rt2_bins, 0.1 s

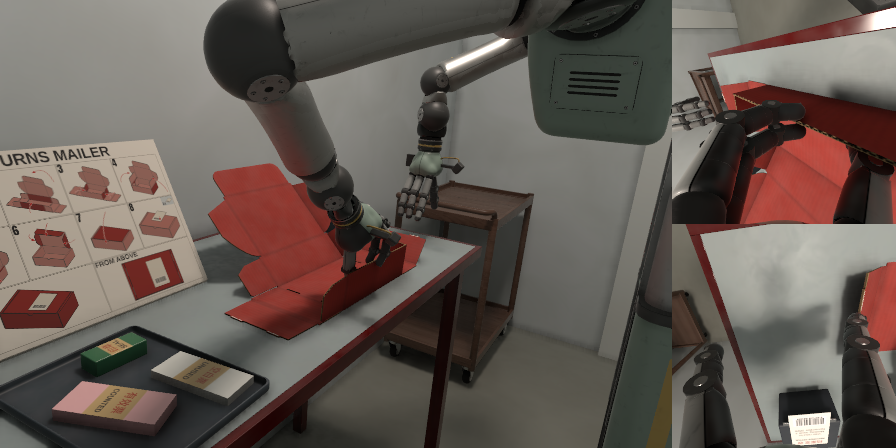R 427 -351 99, 0 2 -100, 7 100 2, 126, tips 0 -76 145, 23 73 149, 0 74 147, -23 74 147. L 388 0 74, -4 -72 -69, 21 67 -71, 48, tips 0 80 142, 23 9 131, 0 14 133, -23 -74 147. Base. Camera -17 865 407, 48 -83 -28, -86 -51 6

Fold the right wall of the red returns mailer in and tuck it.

0 129 137 131 141 128 128 0 128 128 128 128 127 128 128 128 128 128 128 128 128 128 128 128 128 128 156 128 128 128 128 128 128 128 128 128 128 128 128 128 128 128
